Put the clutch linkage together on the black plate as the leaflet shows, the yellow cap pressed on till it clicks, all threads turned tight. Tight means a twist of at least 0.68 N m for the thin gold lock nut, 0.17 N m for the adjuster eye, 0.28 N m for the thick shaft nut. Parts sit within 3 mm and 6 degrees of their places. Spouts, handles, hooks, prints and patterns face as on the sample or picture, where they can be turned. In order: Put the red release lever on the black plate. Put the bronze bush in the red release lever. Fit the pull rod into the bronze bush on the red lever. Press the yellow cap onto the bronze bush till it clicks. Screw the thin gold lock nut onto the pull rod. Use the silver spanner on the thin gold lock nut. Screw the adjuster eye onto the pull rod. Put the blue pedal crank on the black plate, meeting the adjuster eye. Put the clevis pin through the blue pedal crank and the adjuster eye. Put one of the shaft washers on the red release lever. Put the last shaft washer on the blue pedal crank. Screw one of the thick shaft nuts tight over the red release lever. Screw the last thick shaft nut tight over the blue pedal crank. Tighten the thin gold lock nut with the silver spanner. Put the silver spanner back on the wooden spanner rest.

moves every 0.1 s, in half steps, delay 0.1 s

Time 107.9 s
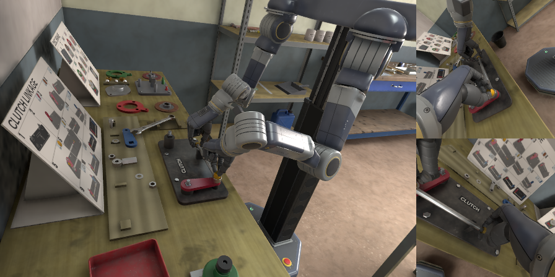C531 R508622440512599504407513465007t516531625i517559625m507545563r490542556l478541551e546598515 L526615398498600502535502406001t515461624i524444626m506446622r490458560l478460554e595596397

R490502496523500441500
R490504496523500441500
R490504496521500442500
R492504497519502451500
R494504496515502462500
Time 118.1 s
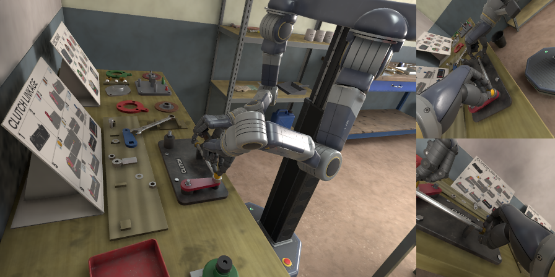C531 R509621441444580479425440473014t515526625i515566626m506543574r490540566l478539560e586600533 L526615398498600502535502406000t515460623i524446625m506446622r490458560l479459554e595596397

R504512500479500560500
R504510500477500561500
R506508498478498552500
R504504498484498541500
R502502499491500525500
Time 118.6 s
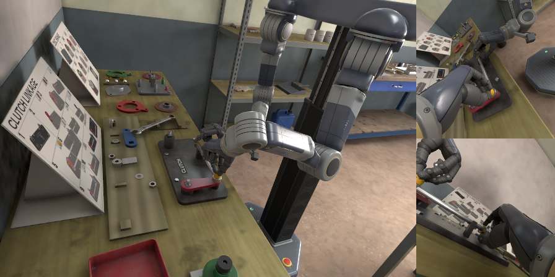C531 R510623441411531466470405489013t515527625i515566625m506544574r490540566l478539560e577602531 L526615398498600502535502406000t515460623i525446625m506446622r490458560l479459554e595596397

Lr500500499
hold
hold
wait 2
R498500501
hold
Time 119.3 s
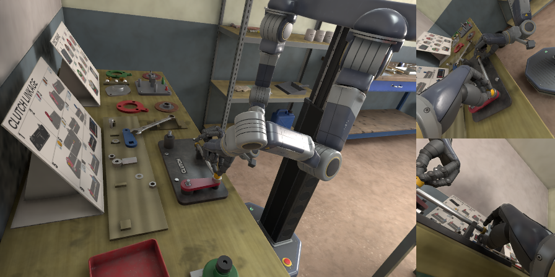C531 R510622441409524466477403492013t515527625i515566625m506544574r490540566l478539560e576602529 L526615398498600502535502406000t515460623i525446625m506446622r490458559l479459554e595596397

hold
R498498501503500490500
R496496502507500480500
R496496502511500469500
R496494500513500464500
R497494499513500469500
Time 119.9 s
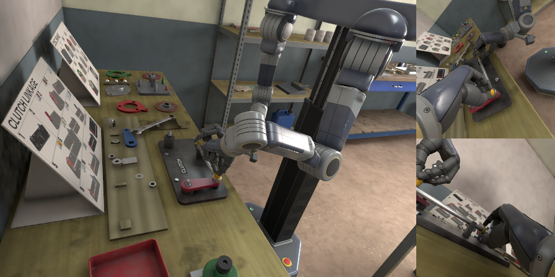C531 R510622442415542468461409486013t516527625i515566625m506544574r490540566l478539560e582601534 L526615398498600502535502406000t515460623i525446625m506446622r490458559l479459554e595596397

R497496499510500477500
R499498498504498488500
R499500498500498496500
R500500500
hold
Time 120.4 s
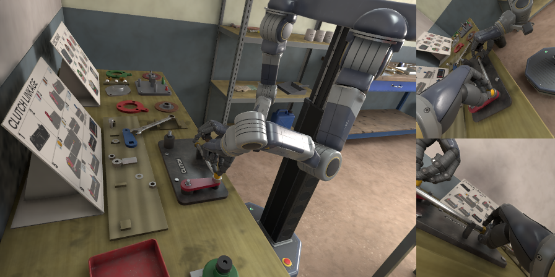C531 R510622441422556470448417481013t516527625i515566625m506544574r490540566l478539560e584600536 L526615398498600502535502406000t515460623i525446625m506446622r490458559l479459554e595596397

Rt500505500i500497500
Ri500496500
Rt499505500
Rt499500499i500496500
Rt500499499i500496500
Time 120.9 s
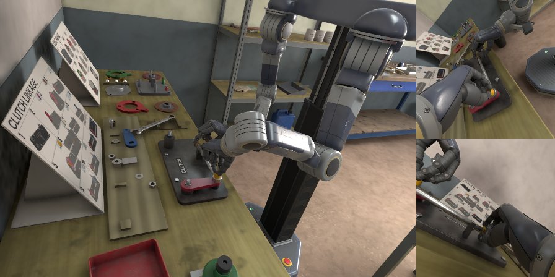C531 R510622441422555470448417481009t515529625i516562625m506544574r490540566l478539560e584600536 L526615398498600502535502406000t515460623i525446625m506446622r490458559l479459554e595596397

Ri500496500
Ri500495500
Rt500504499i500497499
Rt501512497i502491496m500500498r500500498l501500498
Rt501519494i503484493m501500497r500500497
Rt501521494i503483493l501500497
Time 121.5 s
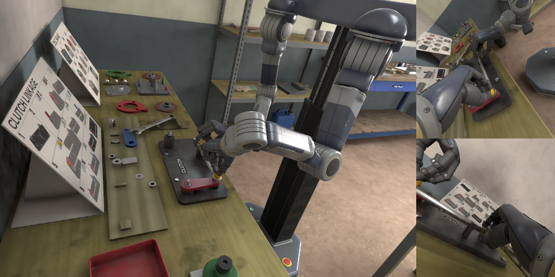C531 R510622441422555470448417481007t515530624i516559625m506544573r490540565l479539558e584600536 L526615398498600502535502406000t515460623i525446625m506446622r490458559l479459554e595596397

Rm500500497r500500497
Rm500500497r500500497l501500497
Rt502519494m500500497
R500500500501500497500m500500497r500500497l500500498
R497498499505502487500m500500497l500500498
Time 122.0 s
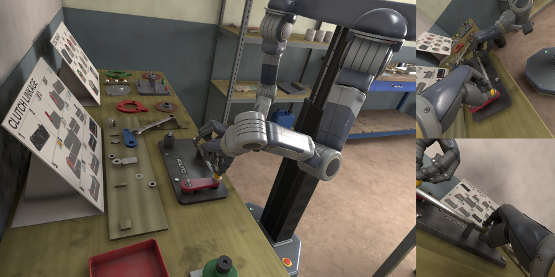C531 R510622441423556470447417481006t515531624i516559625m507544568r490540561l479539555e584600536 L526615398498600502535502406000t515460623i525446625m506446622r490458559l479459554e595596397

R496496500511502474500
R493494499516500459500m500500497r500501497l500501498
R490494497518500449500e509502479
R490494497518500445500e490508465
R490494497520500444500m500501498r500501499l500501499e447514461
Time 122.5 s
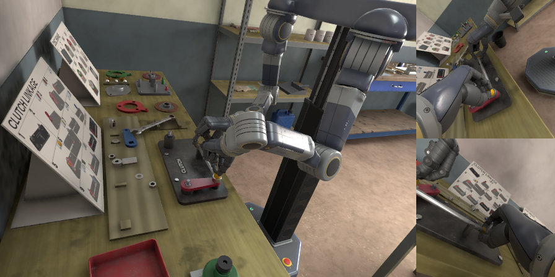C531 R509622441450584481421446472007t516529625i516558624m507544565r490541557l479540552e585601531 L526615398498600502535502406000t515460623i525445625m506446622r490458559l479459554e595596397

R490496496522498443500
R490500496521496442500
R491502495521498442500i502486495m500500499r499501499l500501499
R491500495523500441500
R490500496523500441500
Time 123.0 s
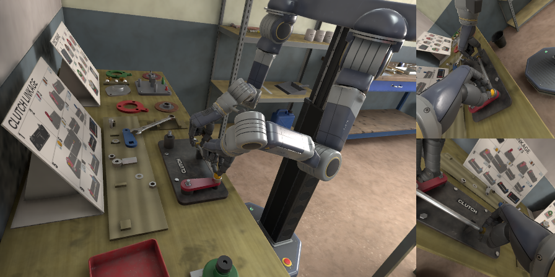C531 R508622441500600500406500465008t516529625i516558624m507545563r490542556l478542551e556601519 L526615398498600502535502406000t515460623i525445625m506446622r490458559l479459554e595596397

R490502496521500442500
R492502497521500442500
R492504497521500442500
R491504495520500442500t501522492r500501500
R492504497518500445500
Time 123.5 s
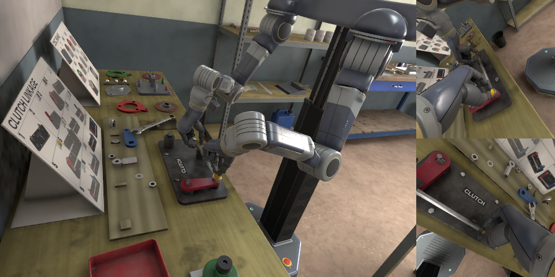C531 R508622441546587517419549469007t516529625i516558624m507545563r490542556l478542551e537593508 L526615398499600502535502406000t515460623i525445625m506446622r490458559l479459554e595596397

R495504498516500455500
R495504498512500465500
R497502499507500480500
hold
hold
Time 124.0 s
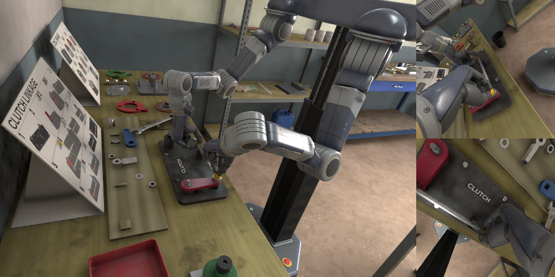C531 R508622440571566526439575476007t515530624i516558625m507545563r490543556l478542551e528584498 L526615398499600502535502406000t515460623i525445625m506446622r490458559l479459554e595596397

Rt501515495i502488496
Rt500505499i501496499
Rt500499500i500501500
Rt500498500i500502500
Rt500497500i499503500
Ri500503500
Rt500498500
